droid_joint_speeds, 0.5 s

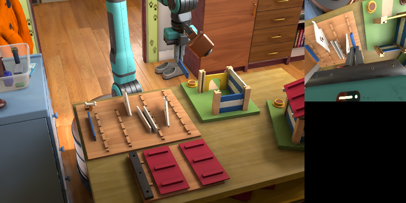R joints -2 -12 103 0 91 15, 520 18 222, -4 1 -100, 23 97 0, 5. Camera 1525 -630 839, -73 39 -56, 47 88 -1

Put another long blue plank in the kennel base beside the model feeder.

[-0.36, 0.12, 0.04, 0.02, -0.13, 0.37, 1.00]
